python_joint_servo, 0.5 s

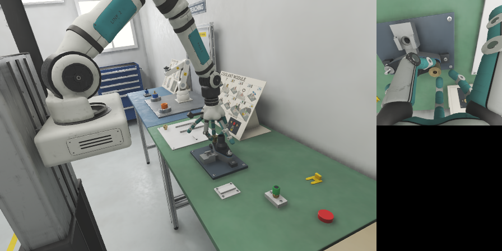R joints -21 44 109 0 26 -10, 519 176 73, 0 0 -100, 86 52 0, 42, tips 0 -25 145, 113 -36 129, 18 25 147, -18 25 146, -112 -36 130. Torso joints 831. Base. Camera 161 -628 515, 27 88 -40, 94 -33 -11
arm.servo_j([-0.363, 0.764, 1.911, 0.003, 0.462, -0.183])
arm.gripper.move(0.042)
arm.move_thumb(0.000, -0.025, 0.145)
arm.move_index(0.113, -0.036, 0.129)
arm.move_middle(0.018, 0.025, 0.147)
arm.move_ring(-0.018, 0.025, 0.146)
arm.move_little(-0.112, -0.036, 0.130)
torso.move(0.831)
base.move(0.000, 0.000, 0.000)

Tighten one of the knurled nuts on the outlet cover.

arm.servo_j([-0.349, 0.760, 1.921, 0.002, 0.458, -0.197])
arm.gripper.move(0.045)
arm.move_thumb(0.000, -0.031, 0.147)
arm.move_index(0.112, -0.037, 0.129)
arm.move_middle(0.017, 0.024, 0.147)
arm.move_little(-0.113, -0.037, 0.128)
